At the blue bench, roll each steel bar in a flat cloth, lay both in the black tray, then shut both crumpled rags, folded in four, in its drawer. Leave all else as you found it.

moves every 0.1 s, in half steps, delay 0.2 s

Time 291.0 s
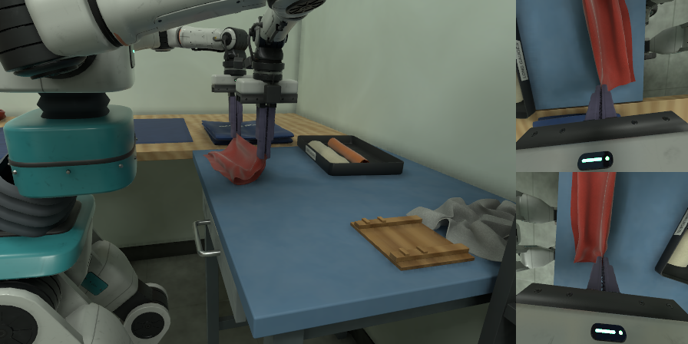C518 R502554438499600505595500532003e509476361 L484554494502600495405500468003e420485540

R477442506498516508500 L515444512499516510500
R475444505498522511500 L519444514501522512500
R476446507497524514500 L522446514498524511500
R477450508497524514500 L523450516498524511500
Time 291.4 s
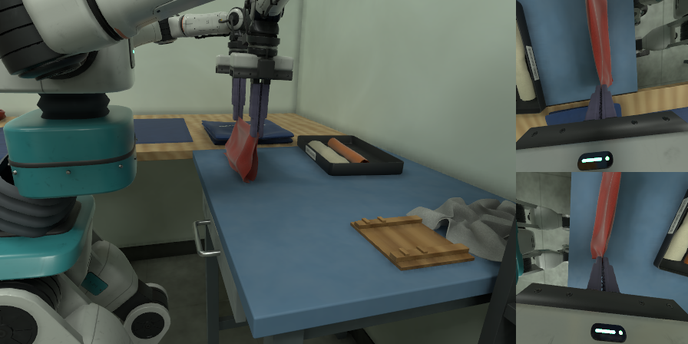C518 R497542439494600505598505521003e507470361 L486542496495600494402494479003e424480537

R481458508497520509500 L519460514499522510500
R486468505497516507500 L514470510500516507500
R491484501499510506500 L508484504499510503500
L504494502
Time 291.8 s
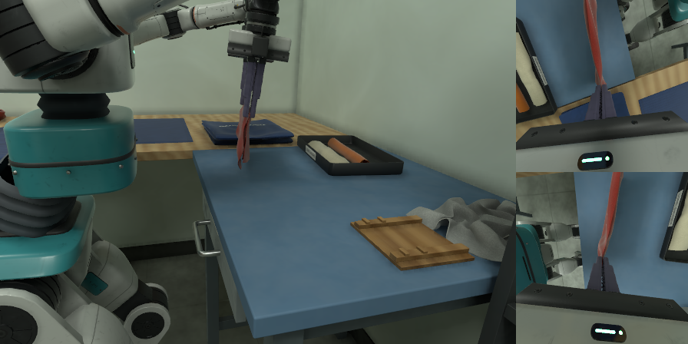C518 R493532440487599504599513506003e505466362 L490533499487599494401487495003e431477534

hold
hold
hold
R500500500
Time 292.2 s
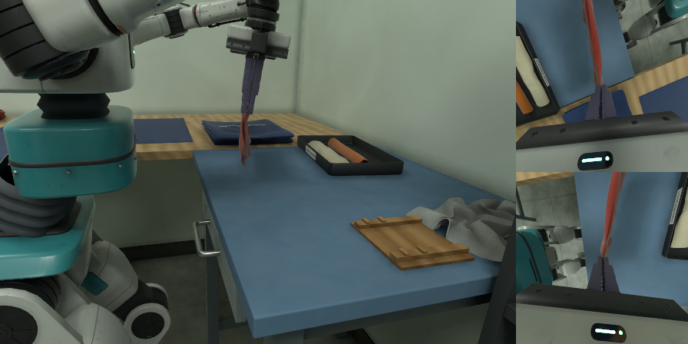C518 R493532440486599505599514504003e505466362 L491532499487599494401487497003e432476533

hold
hold
hold
hold
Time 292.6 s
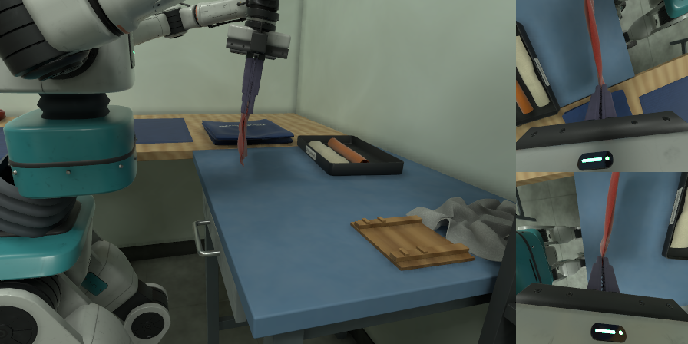C518 R493532441486599505599514504003e505466362 L491532499487599494401487496003e432476533

hold
hold
hold
hold
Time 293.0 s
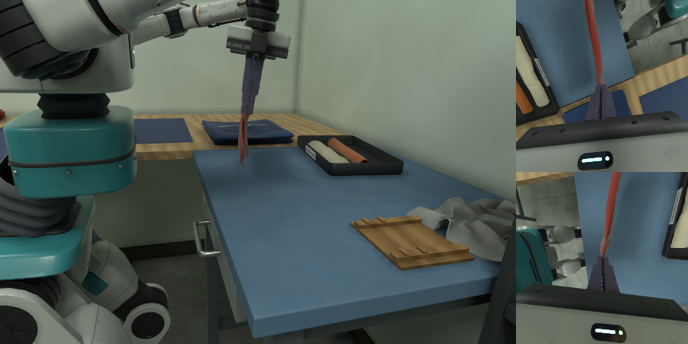C518 R493532441486599505599514505003e505466362 L491532499487599494401487496003e432476533

hold
hold
hold
hold
